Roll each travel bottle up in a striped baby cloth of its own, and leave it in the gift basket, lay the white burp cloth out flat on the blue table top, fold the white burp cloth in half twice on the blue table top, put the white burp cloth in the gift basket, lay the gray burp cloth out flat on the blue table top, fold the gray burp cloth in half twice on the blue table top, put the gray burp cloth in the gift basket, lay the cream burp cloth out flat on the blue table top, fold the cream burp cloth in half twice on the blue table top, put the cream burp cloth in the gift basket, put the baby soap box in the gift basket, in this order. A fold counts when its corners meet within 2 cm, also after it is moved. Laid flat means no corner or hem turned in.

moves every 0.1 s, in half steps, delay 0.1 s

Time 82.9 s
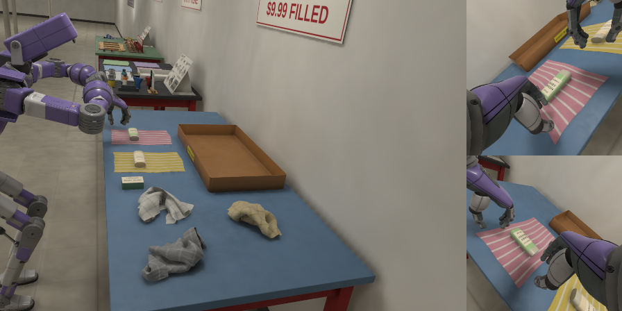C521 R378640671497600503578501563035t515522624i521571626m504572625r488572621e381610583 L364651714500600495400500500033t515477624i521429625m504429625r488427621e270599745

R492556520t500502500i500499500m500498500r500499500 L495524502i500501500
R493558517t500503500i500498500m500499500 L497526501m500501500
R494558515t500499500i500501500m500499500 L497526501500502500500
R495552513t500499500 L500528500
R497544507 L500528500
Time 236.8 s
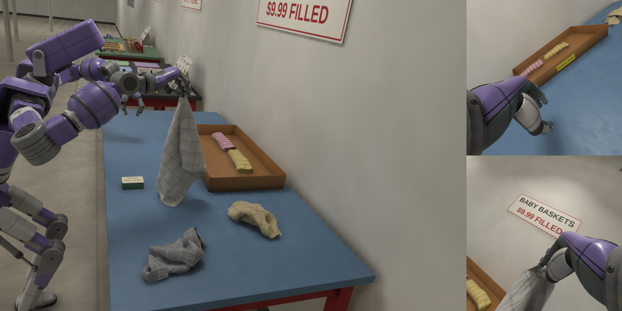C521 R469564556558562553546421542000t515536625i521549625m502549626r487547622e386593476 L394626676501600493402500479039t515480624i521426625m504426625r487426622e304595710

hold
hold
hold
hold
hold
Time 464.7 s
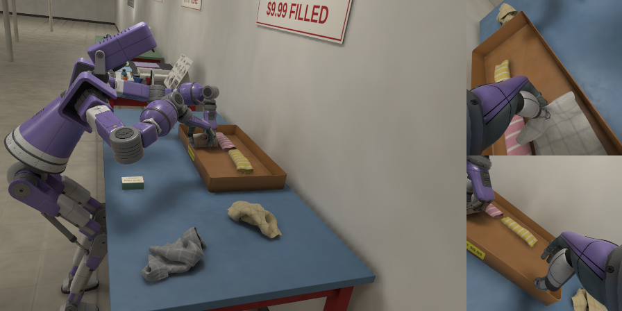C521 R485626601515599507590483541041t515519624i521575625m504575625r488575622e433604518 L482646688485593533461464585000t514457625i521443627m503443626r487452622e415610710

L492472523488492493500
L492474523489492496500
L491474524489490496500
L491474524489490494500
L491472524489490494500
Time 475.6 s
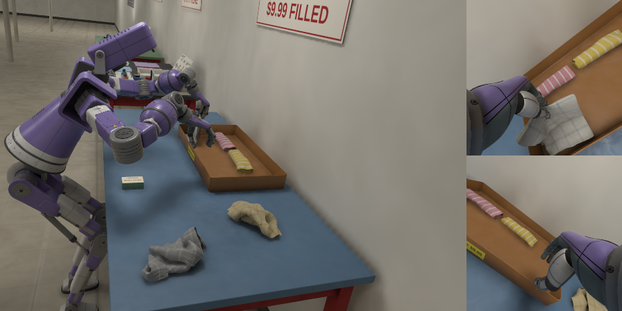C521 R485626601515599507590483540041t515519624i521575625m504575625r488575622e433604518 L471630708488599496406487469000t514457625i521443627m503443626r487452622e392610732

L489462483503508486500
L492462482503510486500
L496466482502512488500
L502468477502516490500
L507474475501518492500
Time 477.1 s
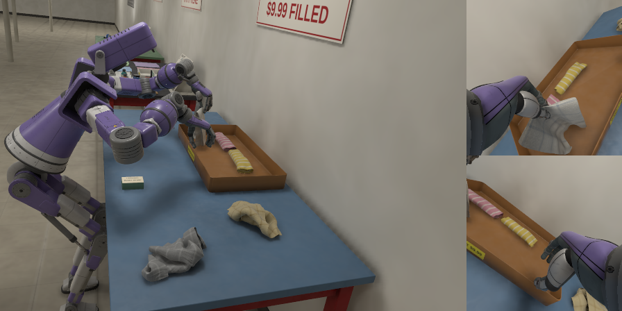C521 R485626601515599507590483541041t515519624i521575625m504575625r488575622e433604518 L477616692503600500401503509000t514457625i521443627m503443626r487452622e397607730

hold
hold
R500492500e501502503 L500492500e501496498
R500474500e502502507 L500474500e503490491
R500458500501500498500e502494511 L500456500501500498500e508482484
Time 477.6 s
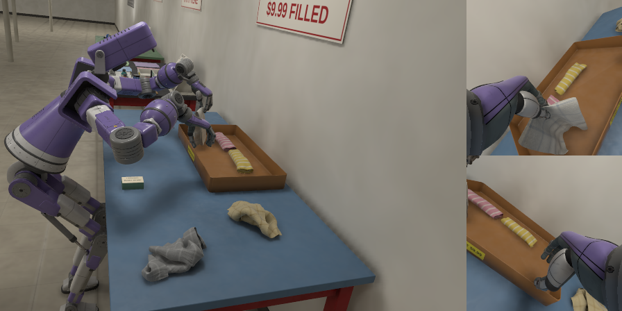C521 R485624601516599507590483540041t515519624i521575625m504575625r488575622e434604519 L477614692504600500401504510000t514457625i521443627m503443626r487452622e397606729

R500448500e503488514 L500446500e509476480
R500446500e505484515 L500446500e509470482
R500452500e503482514 L500452500e506468483
R500458500e501480513 L500458500e504470484
R500468500e497482509 L500470500e499476485
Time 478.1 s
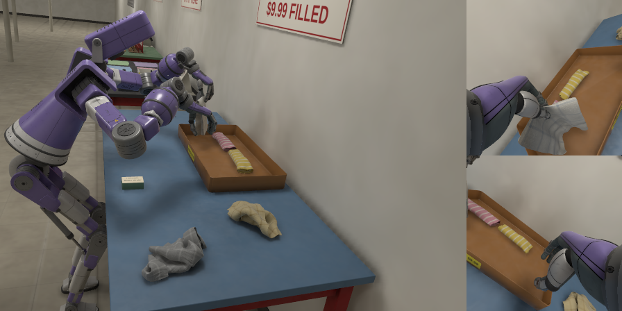C521 R485610601516598507590482540041t515519624i521575625m504575625r488575622e434600522 L477600692504600500401504510000t514457625i521443627m503443626r487452622e399598724

R500484500499500502500e497494509 L500486500499500502500e499490485
R500500500e497504508 L500500500e502502490
hold
hold
hold
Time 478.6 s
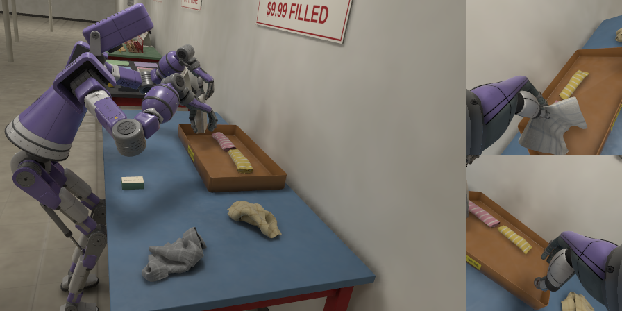C521 R485609601515599507590483540041t515519624i521575625m504575625r488575622e434599523 L477599692503600500401503510000t514457625i521443627m503443626r487452622e399598722

hold
B500499500
B500495500
B500489500
B500482500
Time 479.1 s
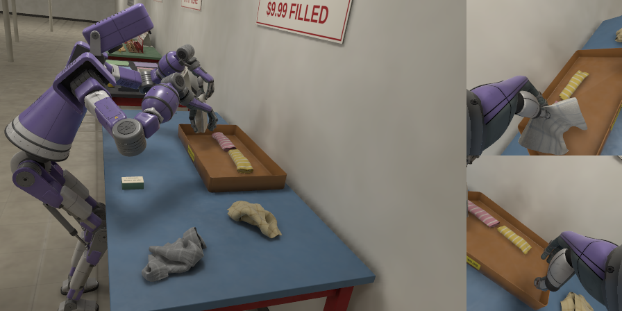C521 R486609598515599507590483540041t515519624i521575625m504575625r488575622e435599521 L478599690504600499401504510000t514457625i521443627m503443626r487452622e400598720

B500477500
B500472500
B500468500
B500466500
B500464500
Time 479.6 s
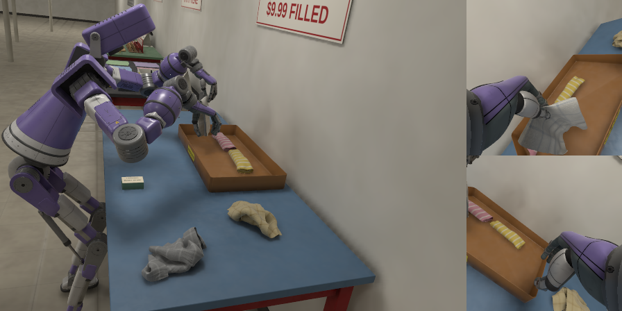C521 R492609583515599507590483540041t515519624i521575625m504575625r488575622e440599507 L483599675503600500401503510000t514457625i521443627m503443626r487452622e405598706

B500464500
B500464500
B500465500
B500468500
B500471500
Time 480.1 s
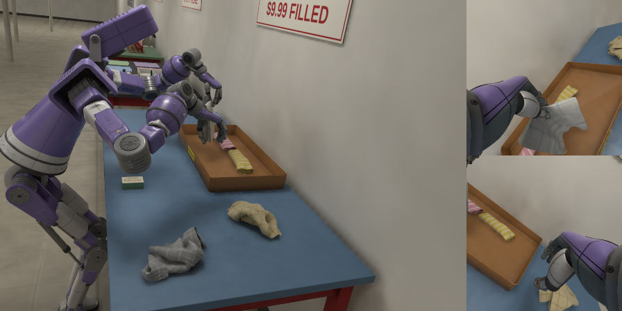C521 R498609567515599507590483540041t515519624i521575625m504575625r488575622e446599490 L489599659503600500401503510000t514457625i521443627m503443626r487452622e412598689

B500474500
B500479500
B500485500
B500491500
hold
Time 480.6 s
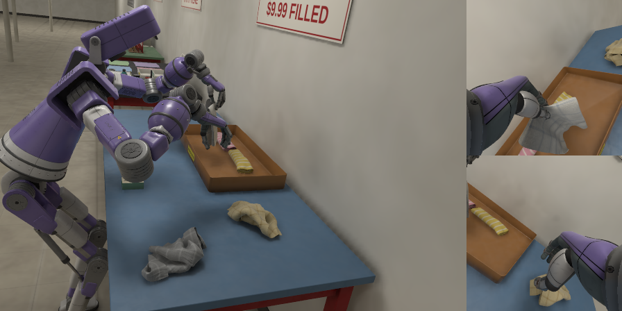C521 R501609558515599507590483540041t515519624i521575625m504575625r488575622e450599481 L493599649503600500401503510000t514457625i521443627m503443626r487452622e415598679

hold
hold
hold
hold
hold
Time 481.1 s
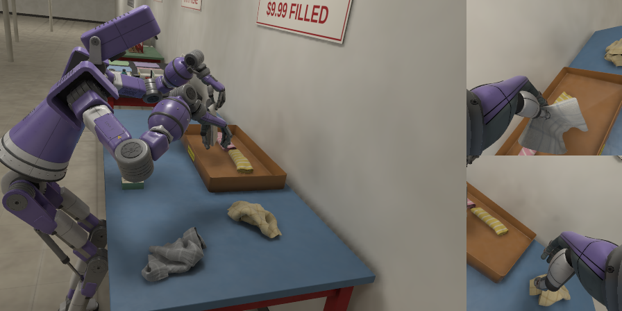C521 R501609558515599507590483540041t515519624i521575625m504575625r488575622e450599481 L493599650503600500401504510000t514457625i521443627m503443626r487452622e415598679

hold
hold
hold
hold
hold
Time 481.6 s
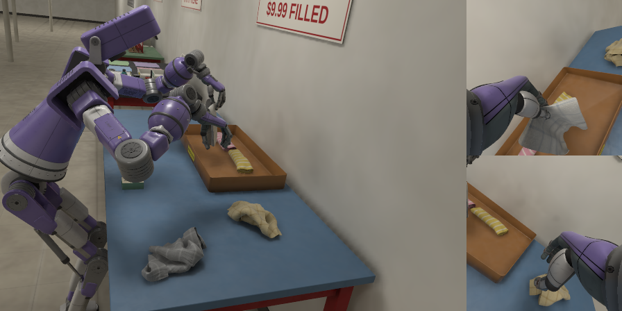C521 R501609558515599507590483540041t515519624i521575625m504575625r488575622e450599481 L493599650503600500401503510000t514457625i521443627m503443626r487452622e415598679

hold
hold
hold
hold
hold
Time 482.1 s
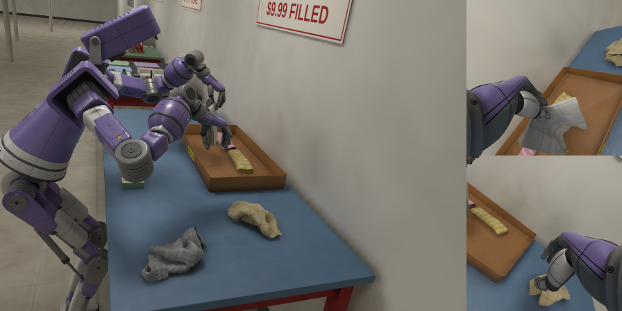C521 R501609558515599507590483540041t515519624i521575625m504575625r488575622e450599481 L493599650503600500401503510000t514457625i521443627m503443626r487452622e415598679

hold
hold
hold
hold
hold
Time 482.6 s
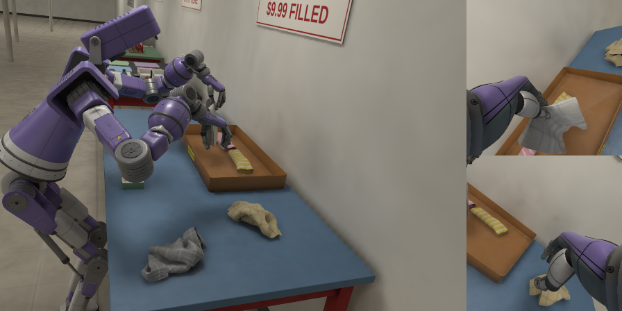C521 R501609558515599507590483540041t515519624i521575625m504575625r488575622e450599481 L493599650503600500401503510000t514457625i521443627m503443626r487452622e415598679

hold
hold
hold
L502500494500504500500
L506502489500506500500
L511502481500510500500
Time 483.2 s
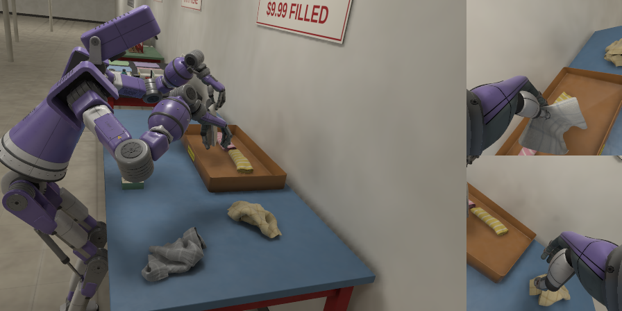C521 R501609558515599507590483540041t515519624i521575625m504575625r488575622e450599481 L493599649503600500401503511000t514457625i521443627m503443626r487452622e416598679

L513502475501514498500
L515504471499518497500
L517506466499520497500
L518506464499520497500
L519506465501520498500
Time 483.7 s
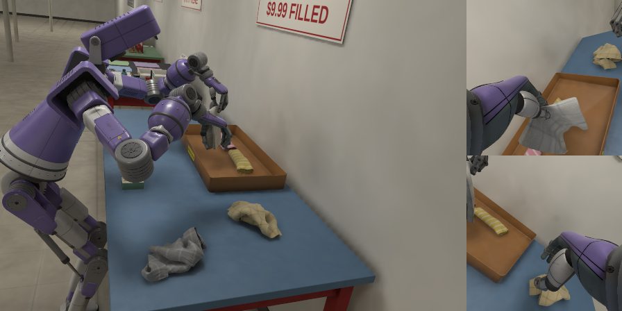C521 R501609558515599507590483540041t515519624i521575625m504575625r488575622e450599481 L497600642505600499403505525000t514457625i521443627m503443626r487452622e419598675

L518506464498522499500
L518506464498520499500
L518508464499520497500
L518508462499520497500
L518508464499520497500
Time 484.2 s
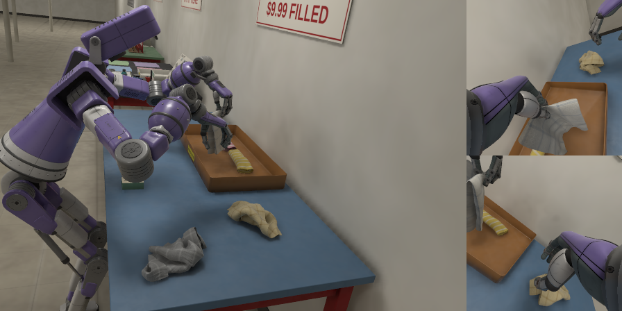C521 R501609558515599507590483540041t515519624i521575625m504575625r488575622e450599481 L502602632506600497410506543000t514457625i521443627m503443626r487452622e424598670

L516508463499520497500
L516510463499520497500
L516510463499520497500
L516510463499520497500
L515510465499518497500
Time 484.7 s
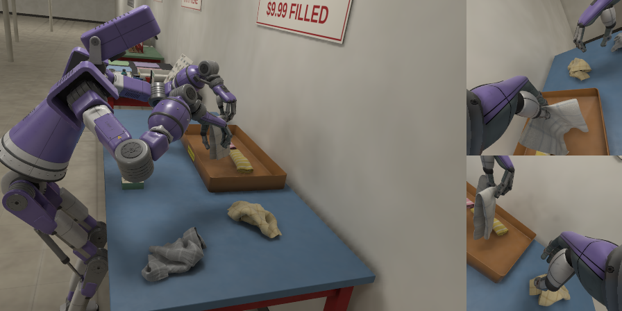C521 R501609558515599507590483540041t515519624i521575625m504575625r488575622e450599481 L506604622507600495420509559000t514457625i521443627m503443626r487452622e428598664

L516510463499518497500
L516510463499520497500
L514510462499520497500
L513510464498518499500
L513510464498518499500
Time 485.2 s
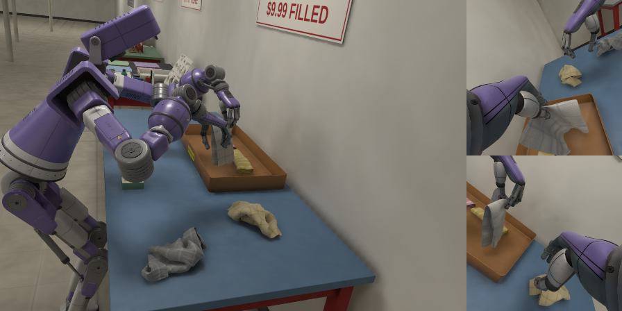C521 R501609558515599507590483540041t515519624i521575625m504575625r488575622e450599481 L510607612507599492431510572000t514457625i521443627m503443626r487452622e432597657

L516512463499520497500
L514514462499520497500
L513514464498518499500
L513514464498518499500
L513514464499518497500
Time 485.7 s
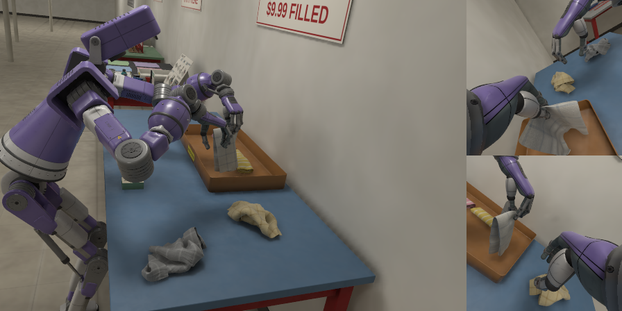C521 R501609558515599507590483540041t515519624i521575625m504575625r488575622e450599481 L514611602506599489446512583000t514457625i521443627m503443626r487452622e436595648

L513516464499518497500
L512518466496518499500e512482473
L512520466496516499500e511478476
L512520468496514499500e511476476
L510518472496514499500e507478475
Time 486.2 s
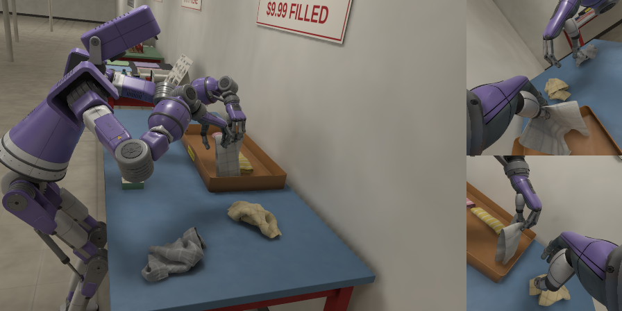C521 R501609558515599507590483540041t515519624i521575625m504575625r488575622e450599481 L517615593506599486459515590000t514457625i521443627m503443626r487452622e439590640

L509516476497512497500e508482477
L506514483497508497500e506490483
L504510489498504499500e503492486
L502506494e503494492
L499502497500502500500
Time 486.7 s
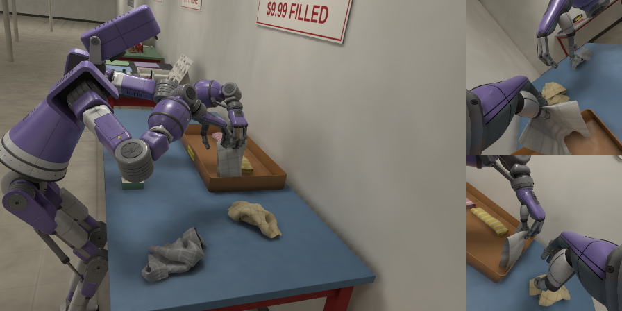C521 R501609558515599507590483540041t515519624i521575625m504575625r488575622e450599481 L519619588506598483466518592000t514457625i521443627m503443626r487452622e441587636

L500500500
hold
hold
hold
hold
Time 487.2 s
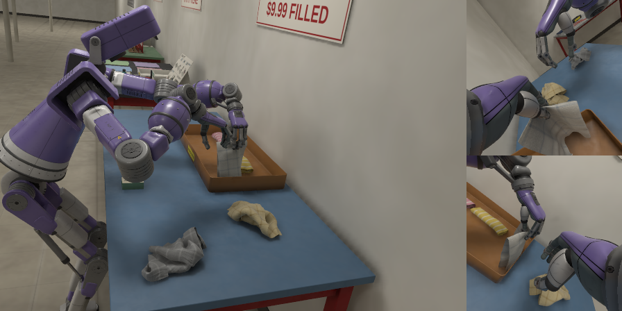C521 R501609558515599507590483540041t515519624i521575625m504575625r488575622e450599481 L519619588506598484467518593000t514457625i521443627m503443626r487452622e441587636

hold
L503500499
hold
hold
hold
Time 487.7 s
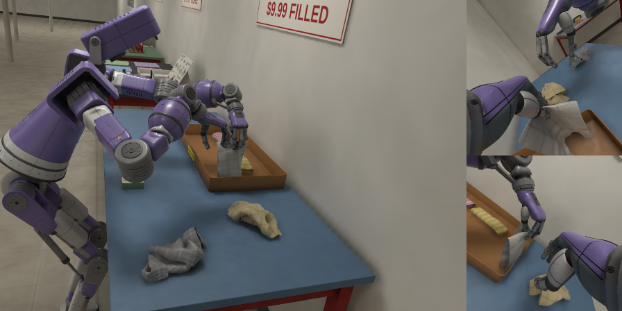C521 R501609558515599507590483540041t515519624i521575625m504575625r488575622e450599481 L519619588506598484467518593000t514457625i521443627m503443626r487452622e441586635

hold
hold
hold
hold
L498506506
L497514509
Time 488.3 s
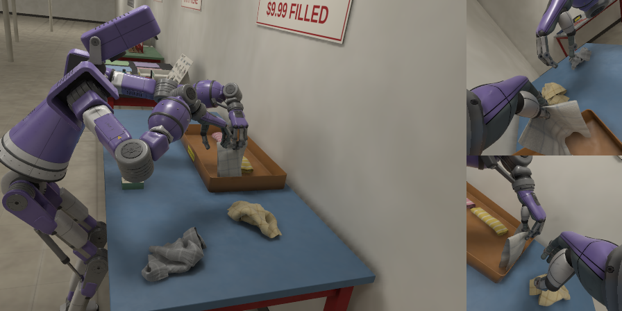C521 R501609558515599507590483540041t515519624i521575625m504575625r488575622e450599481 L519619588506598484467517593000t514457625i521443627m503443626r487452622e441587636

L496518511
L496518511e493508519
L494514517498500499500e492508529
L492510523496500499500e490512533
L491510524494500498500e492514533
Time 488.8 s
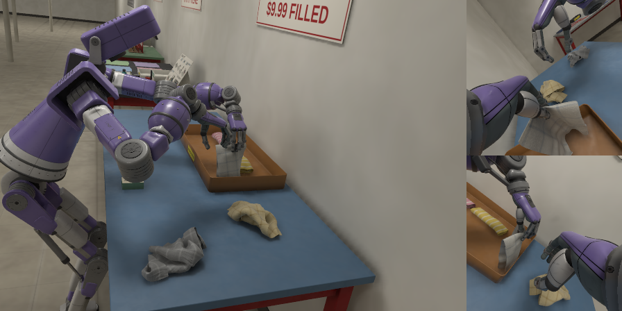C521 R501609558515599507590483540041t515519624i521575625m504575625r488575622e450599481 L518623592506598483467518593000t514457625i521443627m503443626r487452622e439590642

L492508523494500498500e490512533
L490510522496500500500
L492510523496500500500
L492508523494500498500
L492510523
